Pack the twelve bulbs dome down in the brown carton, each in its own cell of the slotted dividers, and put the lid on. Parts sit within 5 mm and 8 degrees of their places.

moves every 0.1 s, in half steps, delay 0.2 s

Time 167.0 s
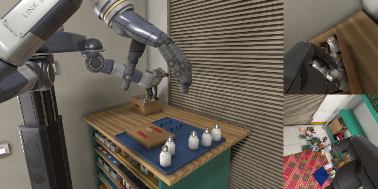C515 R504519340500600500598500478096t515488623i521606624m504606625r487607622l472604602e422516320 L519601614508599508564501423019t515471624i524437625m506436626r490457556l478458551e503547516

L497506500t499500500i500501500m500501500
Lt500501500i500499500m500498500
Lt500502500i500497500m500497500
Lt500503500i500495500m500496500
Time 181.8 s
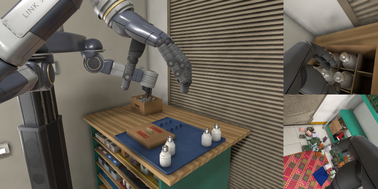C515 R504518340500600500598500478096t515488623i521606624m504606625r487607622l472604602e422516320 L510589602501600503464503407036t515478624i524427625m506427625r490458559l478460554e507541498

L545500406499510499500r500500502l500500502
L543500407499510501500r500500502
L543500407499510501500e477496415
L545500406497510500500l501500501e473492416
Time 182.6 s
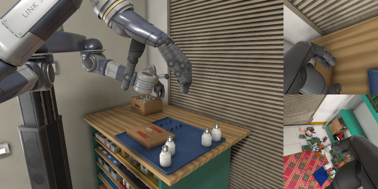C515 R504519340500600500598500478096t515488623i521606624m504606625r487607622l472604602e422516320 L531588560500600502451502413037t515479624i524427625m506427625r490459566l479461559e497541461

L545500408499510499500e460494445
L545500408499510501500e461494451
L546500407499510501500e461496457
L546500407499510499500e461498462
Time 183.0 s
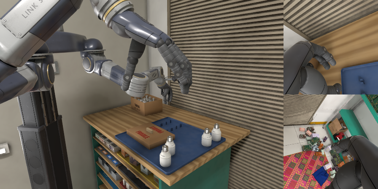C515 R504519340500600500598500478096t515488623i521606624m504606625r487607622l472604602e422516320 L541588539500600502445502417037t515479624i524427625m506427625r490459566l479461559e488540448

L545500408499510499500e466496469
L545500408499510501500
L545500408499510501500
L545500408500510500500
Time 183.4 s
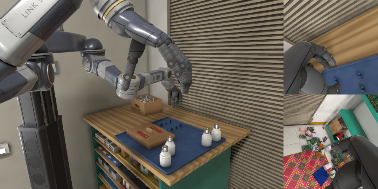C515 R504519340500600500598500478096t515488623i521606624m504606625r487607622l472604602e422516320 L551589518500600501439501421037t515479624i524427625m506427625r490459566l479461559e480539440

L545500408499510499500e484498488
L545500408497510500500e491494492
L545500408499510501500e496496496
L545498408500510500500e501496499
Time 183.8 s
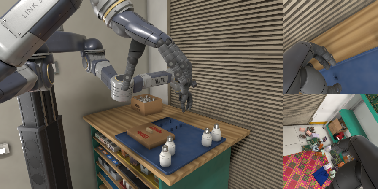C515 R504519340500600500598500478096t515488623i521606624m504606625r487607622l472604602e422516320 L562589497500600501433501426037t515479624i524427625m506427625r490459566l479461559e476539437

L545500408499510499500
L543504410499510499500
L540514417499508501500
L527530443499506501500
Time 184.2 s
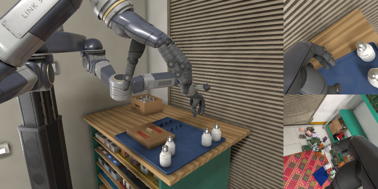C515 R504519340500600500598500478096t515488623i521606624m504606625r487607622l472604602e422516320 L572589476500600501427501431037t515479624i524427625m506427625r490459566l479461559e476539437

L513538474
L503526494
L499508501
L497500503
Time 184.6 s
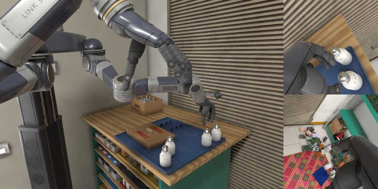C515 R504519340500600500598500478096t515488623i521606624m504606625r487607622l472604602e422516320 L577595465499600501425500434037t515479624i524427625m506427625r490459566l479461559e478542440

hold
L497502503
L499518504e504502504
L499534504
